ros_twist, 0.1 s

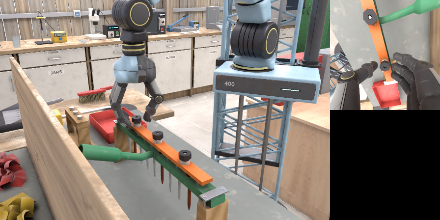R 529 -246 178, 0 0 -100, 61 -79 1, 39, tips 0 -32 176, 30 29 178, 0 30 178, -30 29 178. Camera 1210 144 495, -85 -38 -36, -40 92 -1

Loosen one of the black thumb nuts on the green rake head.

twist: {linear: {x: -0.005, y: -0.004, z: 0.000}, angular: {x: 0.01, y: 0.00, z: -1.72}}
gripper: {position: 0.038}
thumb: {thumb_x: 0.000, thumb_y: 0.000, thumb_z: 0.000}
index: {index_x: 0.000, index_y: 0.000, index_z: 0.000}
middle: {middle_x: 0.000, middle_y: 0.000, middle_z: 0.000}
ring: {ring_x: 0.000, ring_y: 0.000, ring_z: 0.000}
